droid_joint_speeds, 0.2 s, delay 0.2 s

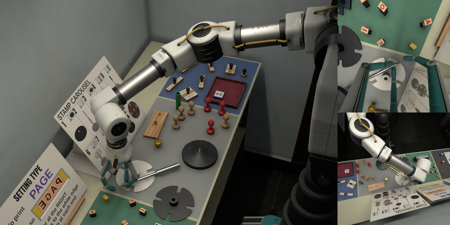R joints 81 -4 -102 50 -94 73 -112, 576 155 18, 0 0 -100, 98 -21 0, 30, tips 0 -8 199, 34 20 200, -14 8 201. Torso joints 307. Base. Camera 74 830 1140, 31 -64 -70, -91 -40 -4

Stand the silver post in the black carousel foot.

[0.08, 0.03, 0.03, 0.10, 0.03, 0.07, 0.05, 0.83, 0.000, 0.000, 0.000, 0.000, 0.000, 0.000, 0.000, 0.000, 0.000, 0.000, 0.000, 0.000, 0.00]
